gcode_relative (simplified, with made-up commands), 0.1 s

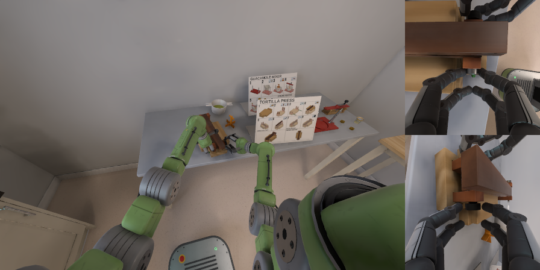R 605 -295 68, 74 40 -54, 56 7 83, 34, tips 19 -25 147, 18 25 146, -18 24 146, -18 -24 146. L 590 -164 69, 10 -30 -95, -99 -12 -7, 19, tips 18 17 147, 18 -18 146, -18 -7 143, -18 7 143. Base. Camera 111 -19 730, 66 -15 -74, -22 -98 0

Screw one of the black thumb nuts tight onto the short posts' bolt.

T1 G91 G1 X0.0 Y0.0 Z0.0 A0.0 B0.0 C0.0 S33.7
T1 M100 (middle) 0.0 1.2 0.4
T2 G91 G1 X0.0 Y0.0 Z0.0 A0.0 B0.0 C0.0 S3.9
